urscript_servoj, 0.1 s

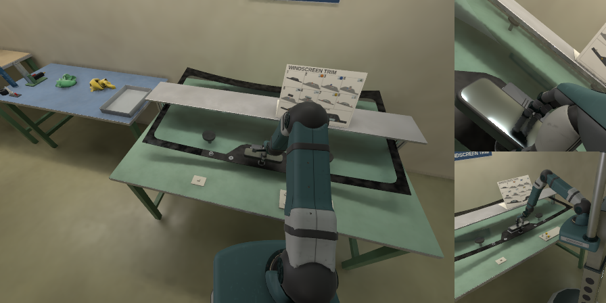R joints 8 56 100 -13 10, 657 -68 935, 3 10 -99, 96 -28 0, 52, tips 14 13 124, 24 80 125, 6 80 125. Torso joints 802. Base. Camera 15 169 1750, 64 -3 -77, -5 -100 0
servoj([0.1474, 0.9723, 1.7389, -0.2245, 0.1740])
rq_move(118)
set_thumb([0.014, 0.013, 0.124])
set_index([0.024, 0.080, 0.125])
set_middle([0.006, 0.080, 0.125])
set_torso([0.802])
set_base([0.000, 0.000, 0.0000])

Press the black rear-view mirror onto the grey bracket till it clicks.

servoj([0.1480, 0.9807, 1.7349, -0.2282, 0.1723])
rq_move(156)
set_thumb([0.018, 0.052, 0.114])
set_index([0.023, 0.062, 0.122])
set_middle([0.005, 0.061, 0.119])
set_base([0.000, 0.000, 0.0002])
